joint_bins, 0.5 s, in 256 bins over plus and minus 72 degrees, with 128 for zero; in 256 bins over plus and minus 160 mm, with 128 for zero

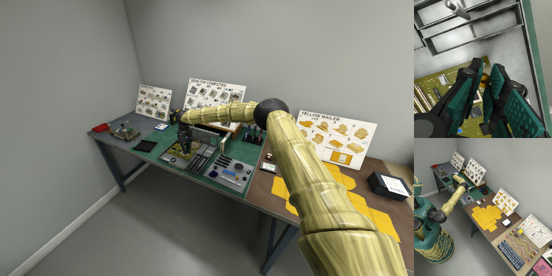R joints 101 14 60 68 -68 -69 -151, 913 -17 96, -1 0 -100, -29 96 0, 12. Torso joints 723. Base. Head -10 35. Camera 138 -16 728, 81 -14 -58, -17 -98 0

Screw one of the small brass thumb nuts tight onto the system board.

126 127 127 127 127 130 128 7 129 128 128 128 128 128
